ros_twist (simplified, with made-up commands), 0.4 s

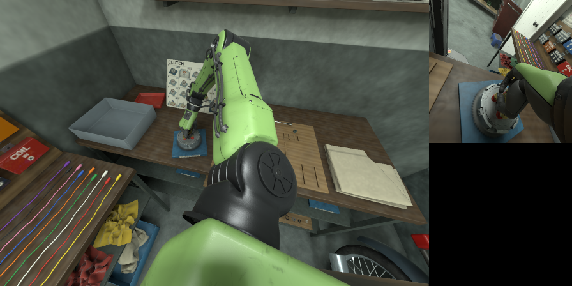R 392 -472 97, 1 -3 -100, 20 98 -3, 0, tips 16 36 107, 20 57 109, 6 44 70, -10 41 62. Base. Head -66 52. Camera 79 -68 663, 25 -56 -79, -91 -41 0

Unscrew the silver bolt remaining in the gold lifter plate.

twist: {linear: {x: 0.001, y: -0.001, z: -0.003}, angular: {x: 0.01, y: 0.00, z: 0.00}}
gripper: {position: 0.003}
thumb: {thumb_x: -0.008, thumb_y: -0.024, thumb_z: 0.008}
index: {index_x: 0.008, index_y: 0.028, index_z: 0.010}
middle: {middle_x: 0.000, middle_y: 0.000, middle_z: 0.000}
ring: {ring_x: 0.000, ring_y: 0.000, ring_z: 0.000}
cmd_vel: {linear: {x: 0.000, y: 0.000}, angular: {z: 0.000}}
head: {pan: 0.00, tilt: 0.00}
